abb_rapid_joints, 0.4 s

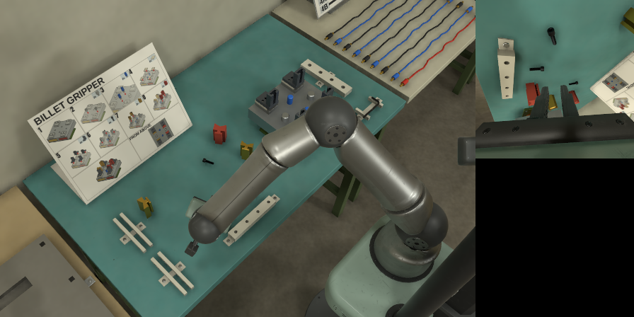R joints -23 38 33 107 -66 69 -18, 471 266 107, 44 -47 -77, 87 42 24, 19. Torso joints 538. Base. Camera -17 663 1251, 40 -40 -82, -71 -71 0
MoveAbsJ [-22.8,37.9,32.6,107.2,-65.8,69.3,-17.9], vmax, fine, tool0;
g_MoveTo 19.0;
Set_torso [538.4];
Set_base [0.0,0.0,0.0];

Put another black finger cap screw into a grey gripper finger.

MoveAbsJ [-32.9,50.3,29.4,98.2,-73.5,79.8,-20.1], vmax, fine, tool0;
Set_base [0.0,-0.1,0.0];
